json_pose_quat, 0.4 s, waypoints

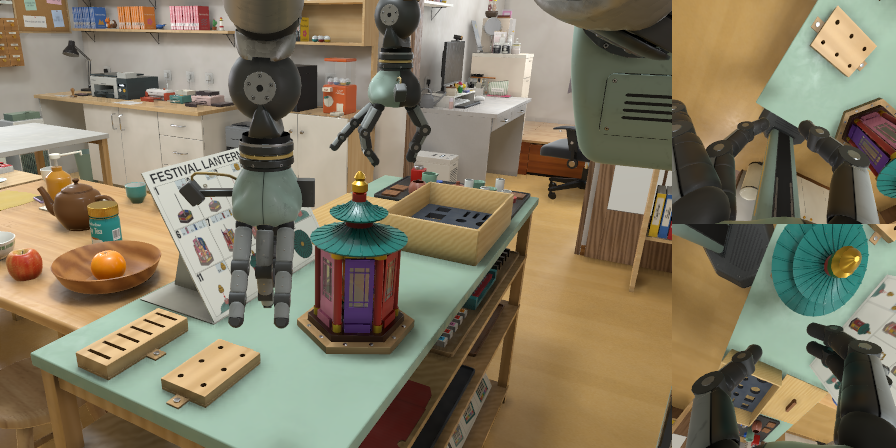R 435 -120 1103, -1 0 -100, 85 53 -1, 51, tips 0 -35 145, 23 34 147, 0 34 146, -23 103 129. L 419 300 1022, 0 1 -100, 47 -88 -1, 33, tips 0 26 144, 23 -103 129, 0 -24 147, -23 -103 129. Base. Camera 78 792 1310, 43 -84 -33, -89 -46 1
{"right": {"position": [0.435, -0.120, 1.103], "rotation": [0.005, -0.484, -0.875, 0.003], "gripper": 0.051, "thumb": [0.000, -0.035, 0.145], "index": [0.023, 0.034, 0.147], "middle": [0.000, 0.034, 0.146], "ring": [-0.023, 0.103, 0.129]}, "left": {"position": [0.419, 0.300, 1.022], "rotation": [0.004, -0.971, -0.241, -0.001], "gripper": 0.033, "thumb": [0.000, 0.026, 0.144], "index": [0.023, -0.103, 0.129], "middle": [0.000, -0.024, 0.147], "ring": [-0.023, -0.103, 0.129]}, "base": [0.000, 0.000, 0.000]}

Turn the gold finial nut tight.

{"right": {"position": [0.411, -0.229, 1.055], "rotation": [0.005, -0.484, -0.875, 0.004], "gripper": 0.087, "thumb": [0.000, -0.055, 0.145], "index": [0.023, 0.053, 0.147], "middle": [0.000, 0.053, 0.147], "ring": [-0.023, 0.102, 0.129]}, "left": {"rotation": [0.004, -0.971, -0.241, -0.002], "thumb": [0.000, 0.026, 0.145], "middle": [0.000, -0.025, 0.146], "ring": [-0.023, -0.102, 0.129]}}
